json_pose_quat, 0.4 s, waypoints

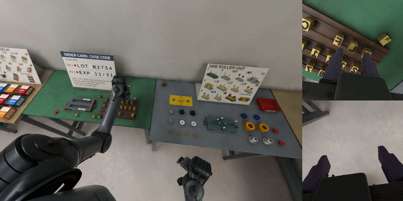R 349 -100 930, 0 0 -100, 0 -100 0, 94. L 427 507 936, 0 0 -100, 80 -60 0, 37. Base. Head 42 59. Camera 211 46 1679, 39 35 -85, 67 -74 0
{"right": {"position": [0.349, -0.100, 0.930], "rotation": [0.000, 1.000, 0.000, 0.000], "gripper": 0.094}, "left": {"position": [0.427, 0.507, 0.936], "rotation": [0.000, 0.893, 0.450, -0.001], "gripper": 0.037}, "base": [0.000, 0.000, 0.000], "head": [0.734, 1.021]}

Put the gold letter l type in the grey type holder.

{"right": {"position": [0.350, -0.100, 0.922]}, "left": {"position": [0.427, 0.507, 0.928], "rotation": [0.001, 0.893, 0.449, 0.000]}, "head": [0.731, 1.022]}
